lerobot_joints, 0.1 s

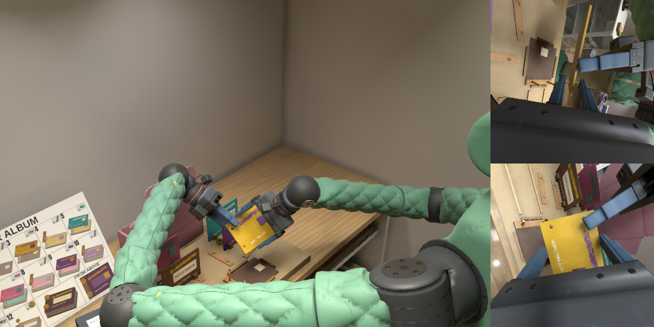R joints 56 17 -67 115 -144 76 -31, 698 204 1004, 48 51 -71, 73 22 65, 99. L joints 69 51 -72 91 -51 98 -20, 724 251 1022, -58 -54 -61, -62 -19 76, 25. Torso joints 716. Camera -368 818 1942, 75 -42 -51, -50 -87 -2
{"right_j1.pos": 56.3, "right_j2.pos": 17.2, "right_j3.pos": -67.0, "right_j4.pos": 114.5, "right_j5.pos": -143.7, "right_j6.pos": 76.3, "right_j7.pos": -31.4, "right_grip.pos": 90, "left_j1.pos": 69.2, "left_j2.pos": 50.9, "left_j3.pos": -71.6, "left_j4.pos": 91.3, "left_j5.pos": -50.9, "left_j6.pos": 98.4, "left_j7.pos": -20.3, "left_grip.pos": 23, "t1.pos": 716.3}

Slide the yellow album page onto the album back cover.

{"right_j1.pos": 56.3, "right_j2.pos": 17.1, "right_j3.pos": -67.0, "right_j4.pos": 114.5, "right_j5.pos": -143.7, "right_j6.pos": 76.3, "right_j7.pos": -31.4, "right_grip.pos": 81, "left_j1.pos": 69.4, "left_j2.pos": 50.8, "left_j3.pos": -71.5, "left_j4.pos": 91.0, "left_j5.pos": -50.8, "left_j6.pos": 98.7, "left_j7.pos": -20.4, "left_grip.pos": 23, "t1.pos": 716.4}
